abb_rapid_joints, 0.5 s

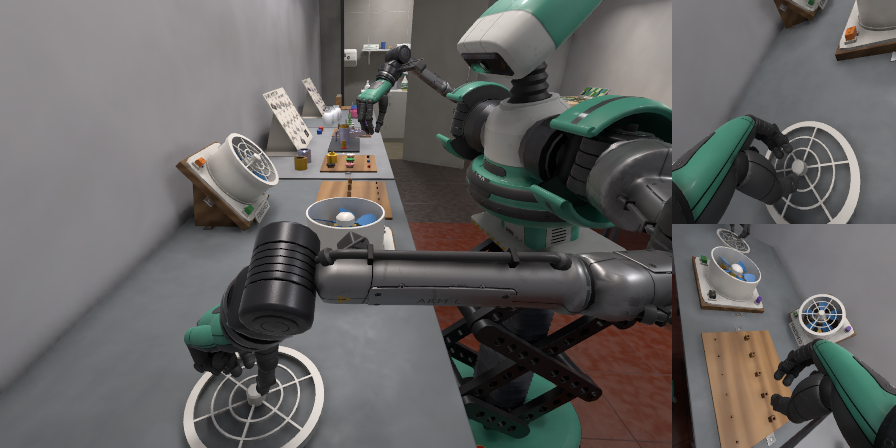R joints 110 121 -63 133 123 -81 -16, 303 -358 1053, 1 1 -100, 83 56 2, 17, tips 15 31 125, 24 63 126, 7 63 125, -10 40 66, -21 39 59. L joints 106 66 -94 76 118 -63 -47, 596 361 904, 0 -1 -100, -64 77 0, 27, tips 15 -26 124, 24 -68 125, 6 -69 125, -10 -40 65, -21 -39 59. Torso joints 179. Camera 523 656 1237, -9 -90 -43, -99 11 -1
T_ROB_R: MoveAbsJ [110.2,121.1,-62.7,133.0,122.9,-81.2,-15.8], vmax, fine, tool0;
T_ROB_R: g_MoveTo 16.9;
T_ROB_R: Set_thumb [14.7,31.0,124.7];
T_ROB_R: Set_index [24.1,63.1,125.8];
T_ROB_R: Set_middle [6.6,62.8,125.4];
T_ROB_R: Set_ring [-9.7,39.9,65.6];
T_ROB_R: Set_little [-21.1,39.0,59.3];
T_ROB_L: MoveAbsJ [105.8,66.5,-94.0,76.0,118.1,-62.7,-47.2], vmax, fine, tool0;
T_ROB_L: g_MoveTo 27.3;
T_ROB_L: Set_thumb [15.1,-25.9,124.0];
T_ROB_L: Set_index [23.9,-68.0,125.0];
T_ROB_L: Set_middle [6.3,-68.5,125.0];
T_ROB_L: Set_ring [-10.0,-40.3,64.9];
T_ROB_L: Set_little [-21.3,-38.8,58.6];
Set_torso [178.8];

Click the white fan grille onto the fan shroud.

T_ROB_R: MoveAbsJ [110.2,121.1,-62.7,132.9,122.9,-81.1,-15.8], vmax, fine, tool0;
T_ROB_R: Set_thumb [14.6,30.2,124.7];
T_ROB_R: Set_middle [6.5,62.8,125.4];
T_ROB_R: Set_ring [-9.8,40.0,65.8];
T_ROB_R: Set_little [-21.0,39.6,58.5];
T_ROB_L: MoveAbsJ [103.4,66.5,-94.1,76.1,118.1,-60.5,-47.6], vmax, fine, tool0;
T_ROB_L: g_MoveTo 29.9;
T_ROB_L: Set_thumb [14.5,-24.2,124.6];
T_ROB_L: Set_index [23.9,-69.2,125.1];
T_ROB_L: Set_middle [6.3,-68.4,124.8];
T_ROB_L: Set_ring [-10.1,-40.5,66.1];
T_ROB_L: Set_little [-21.1,-38.8,59.8];
